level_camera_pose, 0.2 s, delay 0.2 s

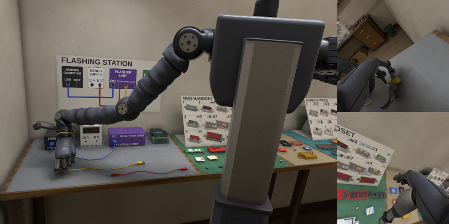R 500 225 1204, 0 100 0, 18 0 98, 96, tips 15 -12 123, 21 106 124, 4 106 125, -13 107 122, -28 104 102. L -391 528 864, 0 100 0, -39 0 92, 1, tips 17 -35 106, 24 -57 108, 6 -44 63, -10 -43 56, -22 -42 51. Base. Camera 1341, 2 27 96, 100 -8 0
R625556551500600500518500598096t500500500i500500500m500500500r500500500l500500500 L402632466500600500461500592001t500500500i500500500m500500500r500500500l500500500 B500500500

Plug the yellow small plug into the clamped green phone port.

L404628468500600500466500594000t504486492i498514491m500499499
